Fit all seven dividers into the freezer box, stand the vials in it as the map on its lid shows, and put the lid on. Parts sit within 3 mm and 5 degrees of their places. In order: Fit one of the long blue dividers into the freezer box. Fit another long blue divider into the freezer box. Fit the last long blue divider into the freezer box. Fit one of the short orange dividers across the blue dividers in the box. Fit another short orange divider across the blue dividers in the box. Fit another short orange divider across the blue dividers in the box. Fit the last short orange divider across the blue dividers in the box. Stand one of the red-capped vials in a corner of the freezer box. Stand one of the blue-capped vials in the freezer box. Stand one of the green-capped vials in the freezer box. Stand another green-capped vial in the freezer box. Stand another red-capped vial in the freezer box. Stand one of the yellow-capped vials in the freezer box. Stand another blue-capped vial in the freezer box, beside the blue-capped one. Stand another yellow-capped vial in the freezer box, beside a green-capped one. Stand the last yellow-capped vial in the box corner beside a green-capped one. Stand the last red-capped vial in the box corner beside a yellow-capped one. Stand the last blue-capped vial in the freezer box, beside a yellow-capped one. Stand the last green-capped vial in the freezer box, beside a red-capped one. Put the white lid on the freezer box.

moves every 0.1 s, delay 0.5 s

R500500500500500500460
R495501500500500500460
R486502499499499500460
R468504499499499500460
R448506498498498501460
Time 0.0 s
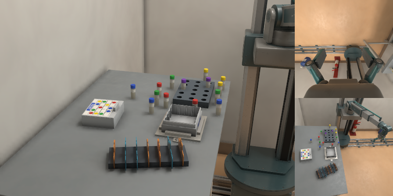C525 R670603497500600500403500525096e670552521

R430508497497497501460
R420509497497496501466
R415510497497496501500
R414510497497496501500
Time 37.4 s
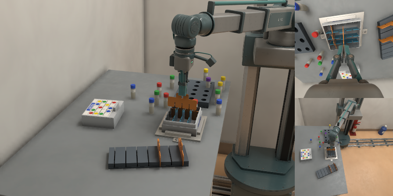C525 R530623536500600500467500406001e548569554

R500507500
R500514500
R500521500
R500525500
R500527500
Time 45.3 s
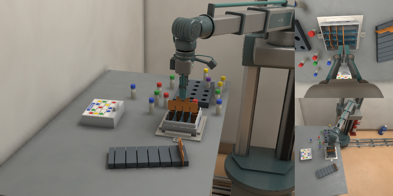C525 R530626532500600500472500404001e547571550

R500509500
hold
hold
hold
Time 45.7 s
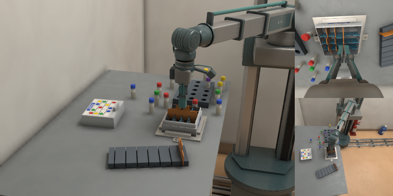C525 R530634532500600500472500404001e547578550

hold
hold
hold
R500494500
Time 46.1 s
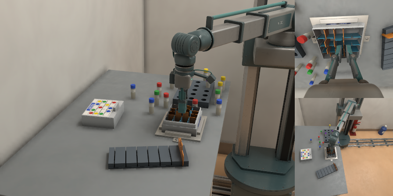C525 R530638532500600500472500404016e547581550

R500489498500501500500
R499485487500509500500
R497487474500519500506
R494490460500530500500
R493495451500537500500
R492497446500541500500
R492499443500543500500
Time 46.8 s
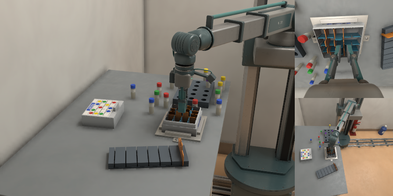C525 R530636532500600500472500404016e547580550

R492500442500543500500
R492501443500544500500
R492502443499543500500
R492503446499542500500
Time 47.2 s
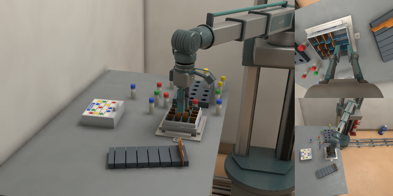C525 R528632521500600500447500415022e545577540

R494504456499534500500
R496505468500525500500
R498504482500514500500
hold
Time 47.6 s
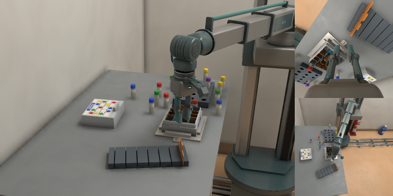C525 R526632502500600501413500450022e542577521

hold
R500500500
hold
hold
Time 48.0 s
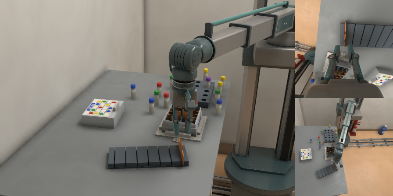C525 R525633486500600500401500489022e540578506

R500506500
R500513500
R500518500
R499520500
R500517500
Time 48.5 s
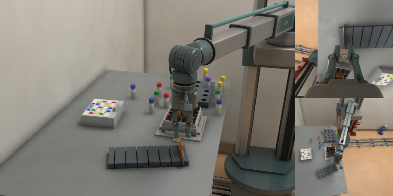C525 R524634484500600500400500495022e539578504

R500515500
R500509500
hold
hold
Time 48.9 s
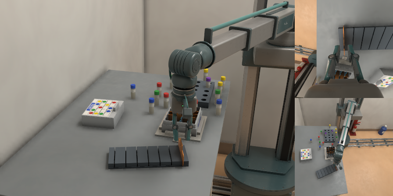C525 R524638484500600500400500495022e539581504

R500500500500500500478
hold
hold
hold
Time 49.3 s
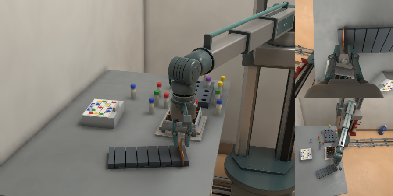C525 R524643484500600500400500495022e539586504

hold
hold
hold
hold
R500492500
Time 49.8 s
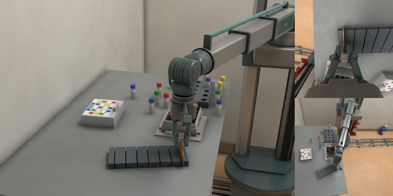C525 R524643484500600500400500495012e539586504

R500483500
R500468500
R500459502500499500500
R501461509500492500500
R502469520500484500500
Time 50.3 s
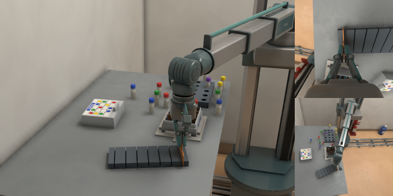C525 R524643484500600500400500495001e539586504

R504480532500473500500
R505488542500465500500
R505493547500459500500
R506497549500457500500
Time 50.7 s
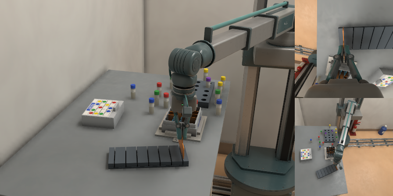C525 R524634484500600500400500495001e539579504

R506499549500457500500
R506500550501457500500
R506500549501457500500
R506500548501458500500
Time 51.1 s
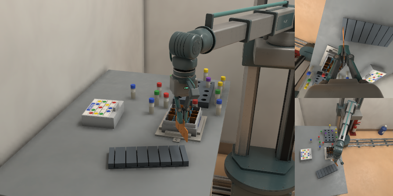C525 R525626493500600500405500470001e540571513

R504500540500464500500
R503500531500473500500
R502500518500484500500
hold
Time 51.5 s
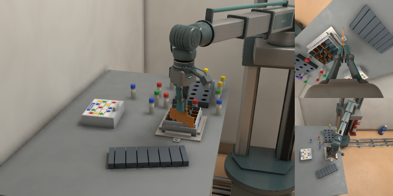C525 R527625511500600500434500424001e543570532

hold
R500500500500499500500
hold
hold
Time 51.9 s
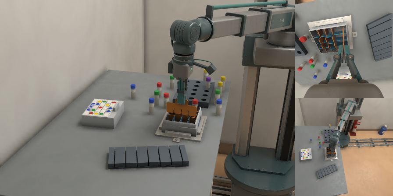C525 R528625523500600500466500406001e545571542

hold
R500507500
R500514500
R500523500
R500529500
R500531500
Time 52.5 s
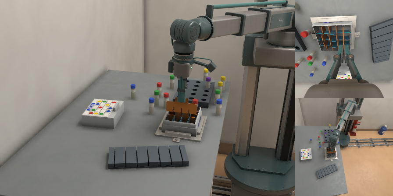C525 R528625525500600500473500404001e545571544

R500531500
R500526500
R500518500500500500510
R500510500
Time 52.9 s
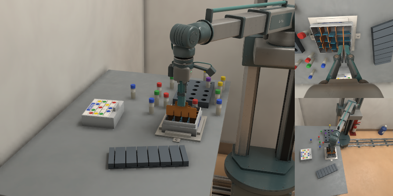C525 R528630525500600500473500404001e545574544

hold
hold
hold
hold
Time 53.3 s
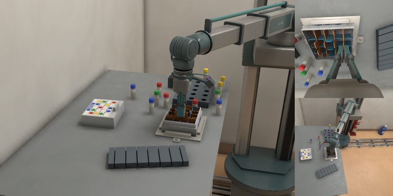C525 R528640525500600500472500404001e545583544

hold
hold
R500492500
R500484501500500500520
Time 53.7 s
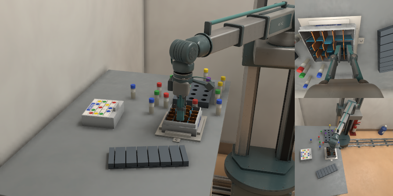C525 R528641525500600500472500404016e545585544

R500476501
R502474505
R509478516
R517483531
R527491549
R532496560
R535500564
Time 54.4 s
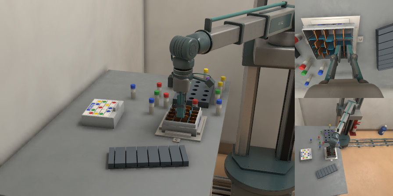C525 R528637526500600500472500404017e545581544

R533503561
R525507547
R517510531
R508509515
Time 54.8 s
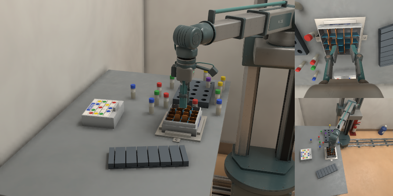C525 R532631534500600500473500404036e549576552

R503505506
hold
hold
R500506500
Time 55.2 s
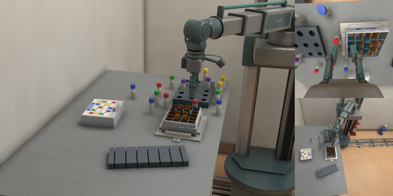C525 R542631554500600500472500404036e560577572

R500512500
R500514500
R500513500
R500510500
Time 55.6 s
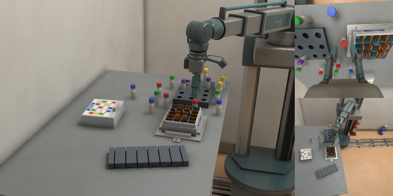C525 R544634558500600500472500404036e562578575

R500510500
R500507500
hold
hold
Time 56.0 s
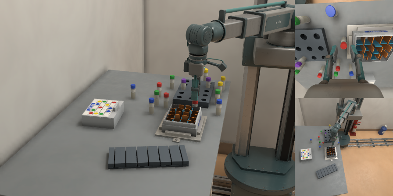C525 R544637558500600500472500404036e562581575

R500501500500500500479
hold
hold
hold
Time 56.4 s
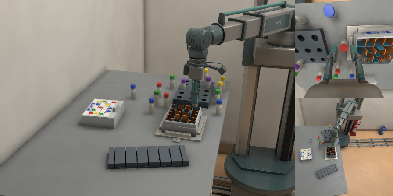C525 R544640558500600500472500404036e562584575

hold
hold
hold
hold
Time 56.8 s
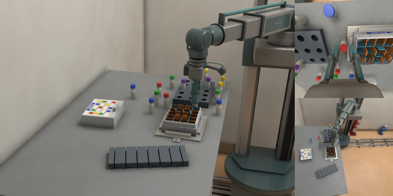C525 R544640558500600500472500404021e562584575

R500491501
R500480500
R499460499
R496446495
R484443482
R471450466
R457467450
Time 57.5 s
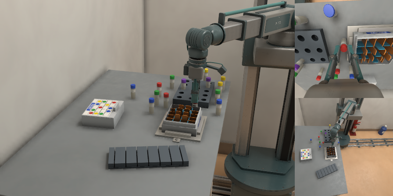C525 R544639558500600500472500404019e562584575

R450482440
R448495438
R450502440
R461507453
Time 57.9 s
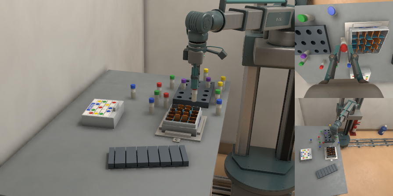C525 R542623555500600500472500404019e561571574

R473510468
R486508484
hold
hold
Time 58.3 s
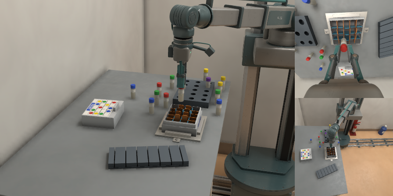C525 R526616536500600500472501404019e546563556

hold
hold
R500505500
R500512500
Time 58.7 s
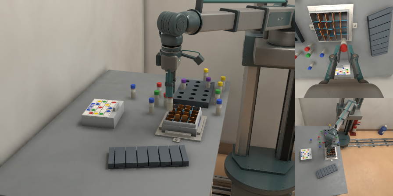C525 R518619525500600500472500404019e535565543

R500523500
R499531500
R499537500
R500538500
R500531500
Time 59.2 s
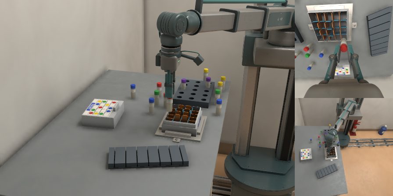C525 R518619525500600500472500404019e535566543

R500521500500500500510
R500511500500500500508
hold
hold
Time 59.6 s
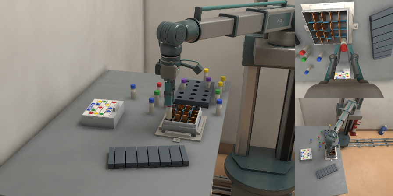C525 R517628525500600500472500404019e535573543

hold
hold
hold
hold
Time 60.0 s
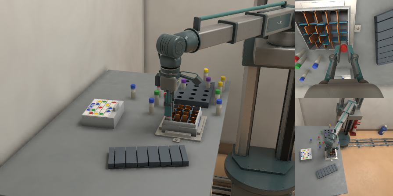C525 R517637525500600500472500404019e535581543

R500493500
R500485500500500500509
R499479503
R497479509
R491484525
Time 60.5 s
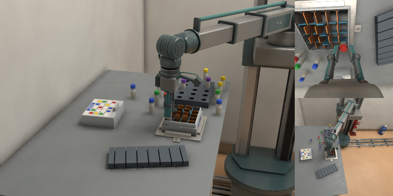C525 R517637525500600500472500404027e535581543

R485490542
R479495559
R476498569
R475502571
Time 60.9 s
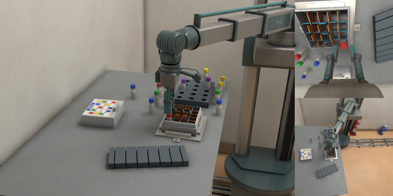C525 R517633525500600500473500404036e535578543

R477507566
R483512550
R489514532
R494511515
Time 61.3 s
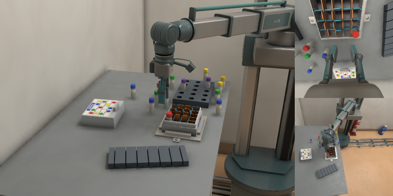C525 R512629539500600500472500404036e531574553

R497506506
R499502502
hold
hold
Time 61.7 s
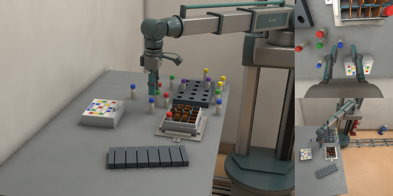C525 R504632559500600500472500404036e525576573

hold
R500506500
R499512500
R499514500
R499512500
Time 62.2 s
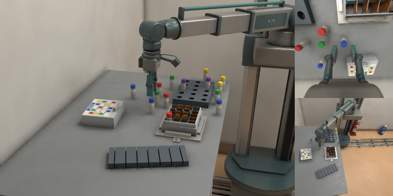C525 R503634562500600500473500404036e524578576

R500510500
R500510500
R500508500
hold
hold
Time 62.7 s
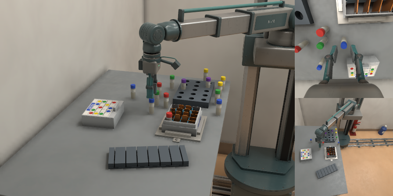C525 R503637562500600500472500404036e524581576

R500500500500500500478
hold
hold
hold
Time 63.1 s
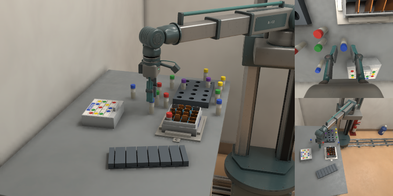C525 R503640562500600500472500404036e524583576

hold
hold
hold
hold
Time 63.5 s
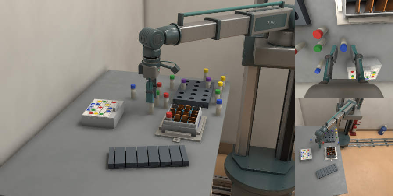C525 R503640562500600500472500404033e524584576

R500492500
R500481500
R501462499
R505448496
R516446485
R529454472
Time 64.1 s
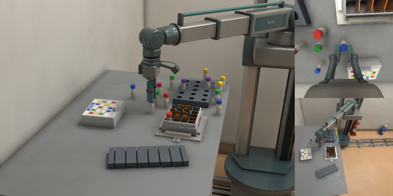C525 R503640562500600500472500404019e524584576

R542472460
R547487455
R541498461
R530502472
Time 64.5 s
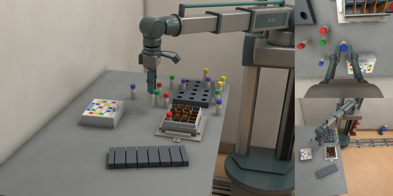C525 R504628561500600500472500404019e524575576

R516503484
R507502493
hold
hold
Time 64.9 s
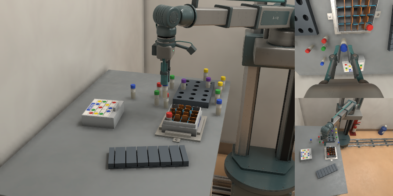C525 R517618549500600500473500404019e534565567

hold
R500505500
R500512500
R500522500
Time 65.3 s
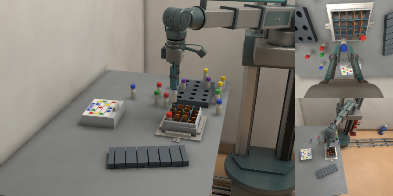C525 R523619544500600500472500404019e541565560

R500531500
R500537500
R500538500
R500531500
R500521500500500500510
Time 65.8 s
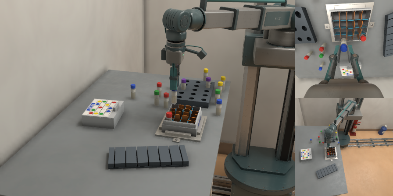C525 R523621544500600500472500404019e541567560

R500511500500500500508
hold
hold
hold
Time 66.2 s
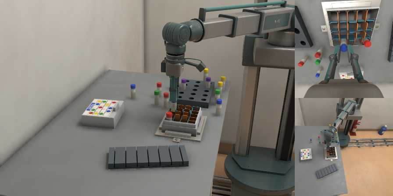C525 R523633544500600500473500404019e541576560

hold
hold
hold
R500493500
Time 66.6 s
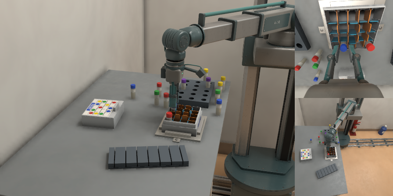C525 R523637544500600500473500404027e541581560

R500486500500500500509
R498480503
R496480509
R491484525
R485490542
R479494559
R476498568
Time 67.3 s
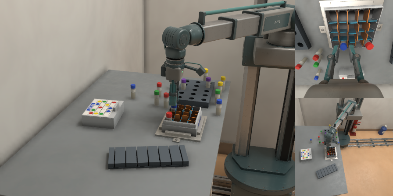C525 R523634544500600500473500404027e541580561

R475503569
R477508565
R483512549
R489514532
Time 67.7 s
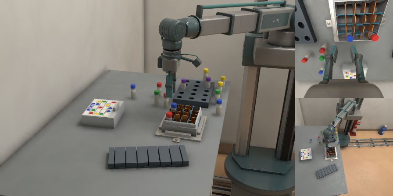C525 R519629552500600500472500404036e539575566

R495511515
hold
hold
hold
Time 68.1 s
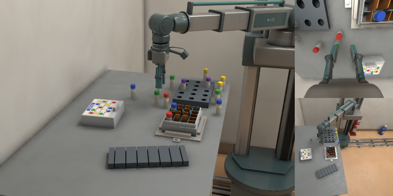C525 R511630574500600500472500404036e532575586

R500500500
hold
R500503500
R499509501
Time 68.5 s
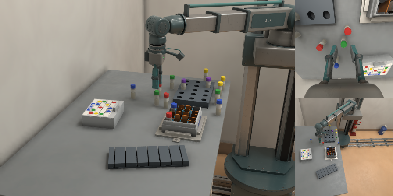C525 R509634580500600500473500404036e530578593

R499513501
R500513501
R500511500
R500510500
R500509500
R500506500
